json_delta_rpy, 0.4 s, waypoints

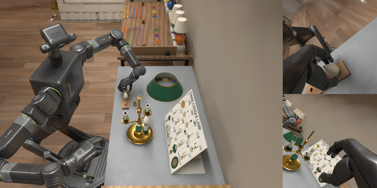R 331 -374 340, 35 54 -76, 42 64 65, 49, tips 15 15 124, 24 79 125, 6 78 125, -10 40 66, -22 39 60. L 292 330 54, 0 0 -100, 99 11 0, 41, tips 15 -19 125, 23 -74 126, 6 -75 126, -10 -40 66, -21 -39 60. Base. Camera 612 -890 1197, -12 72 -69, 99 16 0

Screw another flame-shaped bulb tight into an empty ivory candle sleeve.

{"right": {"position": {"x": 0.0, "y": 0.1, "z": 0.0}, "thumb": {"thumb_x": 0.1, "thumb_y": 0.3, "thumb_z": 0.0}, "index": {"index_x": 0.0, "index_y": -0.4, "index_z": 0.0}, "middle": {"middle_x": 0.0, "middle_y": -0.2, "middle_z": -0.1}, "ring": {"ring_x": 0.0, "ring_y": 0.0, "ring_z": 0.1}, "little": {"little_x": 0.2, "little_y": 0.0, "little_z": 0.0}}, "left": {"position": {"x": -0.4, "y": 0.4, "z": -0.2}, "grip": 0.33, "thumb": {"thumb_x": 0.0, "thumb_y": -6.0, "thumb_z": 0.0}, "index": {"index_x": 0.0, "index_y": 7.0, "index_z": 0.0}, "middle": {"middle_x": 0.0, "middle_y": 5.0, "middle_z": 0.0}, "ring": {"ring_x": -0.1, "ring_y": -0.5, "ring_z": -0.7}, "little": {"little_x": -0.6, "little_y": 0.0, "little_z": -0.5}}, "base": {"forward": 0.1, "left": 0.0, "turn_left": 0.0}}
